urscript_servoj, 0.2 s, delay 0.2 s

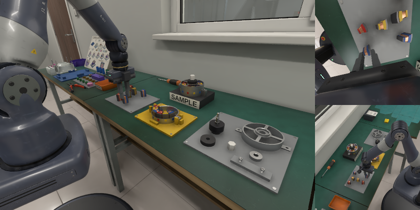R joints -32 35 103 0 42 108, 386 206 56, 0 0 -100, 97 24 0, 23. Torso joints 428. Base. Camera 174 -464 343, 44 78 -45, 85 -52 -6
servoj([-0.5614, 0.6056, 1.8032, 0.0029, 0.7335, 1.8906])
rq_move(202)
set_torso([0.428])
set_base([0.000, 0.000, 0.0000])

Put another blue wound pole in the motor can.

servoj([-0.4502, 0.5046, 1.7733, -0.0011, 0.8625, 1.4821])
rq_move(255)
